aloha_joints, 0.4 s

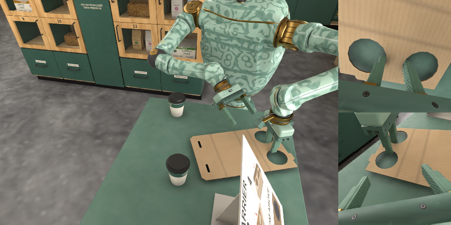R joints 79 6 -88 106 52 -51 -134, 414 214 66, 21 82 -54, 97 -24 1, 100. L joints -48 115 44 116 -111 81 -19, 448 347 24, -1 1 -100, -67 -75 0, 34. Torso joints 231. Base. Camera 1121 464 666, -58 -51 -63, -64 77 -3
[-0.846, 2.010, 0.770, 2.022, -1.929, 1.407, -0.331, 0.31, 1.370, 0.100, -1.533, 1.845, 0.914, -0.897, -2.335, 0.91, 0.231, 0.000, 0.000, 0.000]

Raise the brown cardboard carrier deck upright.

[-0.878, 2.013, 0.769, 2.022, -1.941, 1.370, -0.266, 0.19, 1.387, 0.078, -1.553, 1.826, 0.954, -0.930, -2.323, 0.91, 0.231, 0.000, 0.000, 0.000]
